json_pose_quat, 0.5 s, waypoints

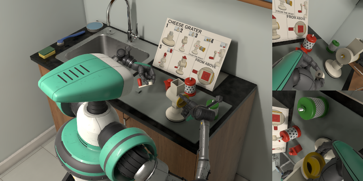R 489 56 137, 0 100 0, 34 1 -94, 67, tips 15 7 124, 24 88 125, 6 88 125, -10 43 56, -22 42 51. L 459 295 119, -26 -85 -45, -97 24 9, 8, tips 15 -31 124, 15 -64 125, 7 -45 63, -10 -42 56, -22 -41 51. Base. Camera -317 -853 1201, 40 66 -63, 84 -54 -4
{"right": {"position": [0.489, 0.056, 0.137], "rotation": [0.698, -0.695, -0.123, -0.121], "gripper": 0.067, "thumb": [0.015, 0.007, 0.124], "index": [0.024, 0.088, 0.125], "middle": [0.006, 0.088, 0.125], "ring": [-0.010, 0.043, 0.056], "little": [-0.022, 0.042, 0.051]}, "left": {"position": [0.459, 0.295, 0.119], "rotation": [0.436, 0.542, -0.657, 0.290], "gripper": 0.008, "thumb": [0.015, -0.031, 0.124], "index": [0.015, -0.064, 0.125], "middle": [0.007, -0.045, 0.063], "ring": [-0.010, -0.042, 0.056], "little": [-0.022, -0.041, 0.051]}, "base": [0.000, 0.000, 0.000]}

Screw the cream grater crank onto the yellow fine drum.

{"right": {"position": [0.489, 0.056, 0.138], "gripper": 0.052, "thumb": [0.017, 0.031, 0.122], "index": [0.023, 0.076, 0.125], "middle": [0.006, 0.078, 0.124], "ring": [-0.010, 0.042, 0.056], "little": [-0.021, 0.041, 0.052]}, "left": {"position": [0.497, 0.249, 0.133], "rotation": [0.574, 0.544, -0.459, 0.404], "gripper": 0.000, "thumb": [0.016, -0.051, 0.118], "index": [0.019, -0.044, 0.118], "ring": [-0.010, -0.043, 0.056], "little": [-0.021, -0.041, 0.052]}}
